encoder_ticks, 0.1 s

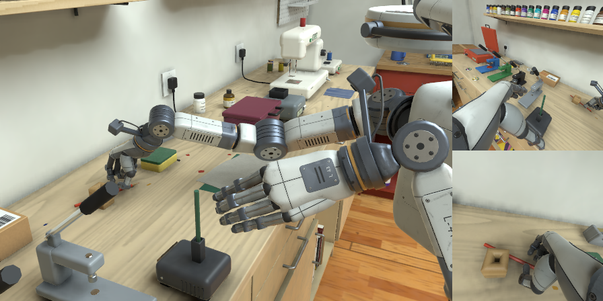R joints 62 33 -20 48 12 -73 65, 634 -439 913, 30 14 -94, 38 -92 -1, 10, tips 17 29 106, 18 65 108, 6 43 74, -10 40 66, -21 39 60. L joints 57 28 -24 124 48 -91 82, 467 28 1114, 20 -73 -66, -98 -18 -10, 96, tips 15 12 123, 21 -106 124, 4 -106 125, -13 -107 122, -28 -104 102. Torso joints 524. Camera 683 493 1407, -31 -86 -40, -94 34 0
2756,2419,1821,2593,2182,1215,2788,10,17,29,106,18,65,108,6,43,74,-10,40,66,-21,39,60,2700,2365,1770,3464,2599,1011,2978,96,15,12,123,21,-106,124,4,-106,125,-13,-107,122,-28,-104,102,524

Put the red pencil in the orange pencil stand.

2757,2416,1820,2578,2177,1227,2792,10,17,29,106,18,65,108,6,43,75,-10,40,66,-20,39,59,2700,2365,1770,3464,2599,1010,2978,96,15,12,123,21,-106,124,4,-106,125,-13,-107,122,-28,-104,102,524
